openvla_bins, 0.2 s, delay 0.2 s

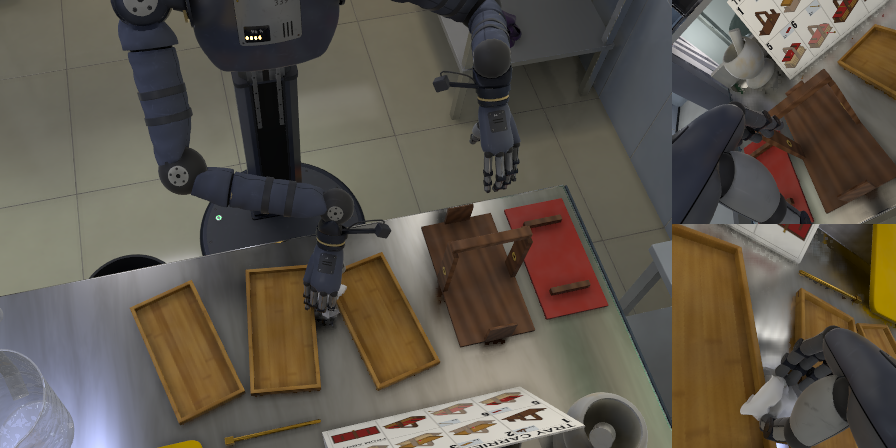R -10 152 1644, -1 48 88, -21 86 -47, 39, tips 16 18 125, 21 73 126, 4 71 125, -12 71 121, -28 90 109. L 297 -124 1551, -1 48 87, -21 -86 47, 96, tips 15 12 123, 21 -106 124, 4 -106 125, -13 -107 122, -28 -104 102. Base. Camera 2396, 1 -49 -87

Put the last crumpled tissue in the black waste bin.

128 128 128 128 128 128 66 128 131 128 128 125 128 128 126 128 128 126 128 128 128 128 128 128 128 128 128 128 255 128 128 128 128 128 128 128 128 128 128 128 128 128 128 128 128 128 128
